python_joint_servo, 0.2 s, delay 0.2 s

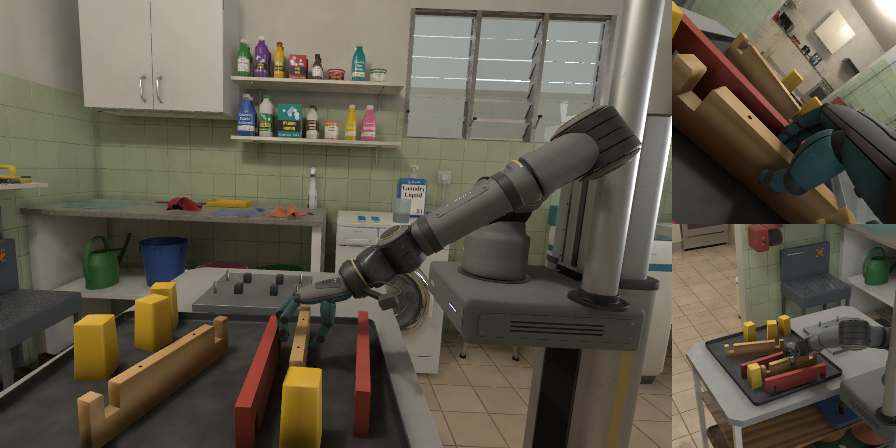R joints 78 -63 115 124 -21 -12 92, 456 236 55, 29 1 -96, 96 3 29, 34, tips 13 16 104, 18 63 105, 3 62 105. Torso joints 550. Base. Camera 397 785 325, 1 -99 -15, -100 -2 4
arm.servo_j([1.363, -1.103, 2.015, 2.169, -0.375, -0.214, 1.605])
arm.gripper.move(0.034)
arm.move_thumb(0.013, 0.016, 0.104)
arm.move_index(0.018, 0.063, 0.105)
arm.move_middle(0.003, 0.062, 0.105)
torso.move(0.550)
base.move(0.000, 0.000, 0.000)

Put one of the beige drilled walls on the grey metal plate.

arm.servo_j([1.364, -1.125, 2.023, 2.167, -0.359, -0.224, 1.610])
arm.move_thumb(0.013, 0.017, 0.104)
arm.move_index(0.018, 0.062, 0.105)
arm.move_middle(0.003, 0.063, 0.105)
